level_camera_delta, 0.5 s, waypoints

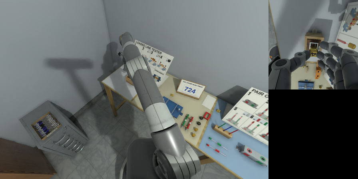R -38 703 760, 7 100 -6, 59 1 81, 14, tips 0 -19 175, 30 26 179, 0 18 178, -30 25 179. Base. Camera 845, 0 79 61, 100 0 0

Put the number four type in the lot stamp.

R500511501500500500486t500504498i500500500m500494498r500499500 B500500500
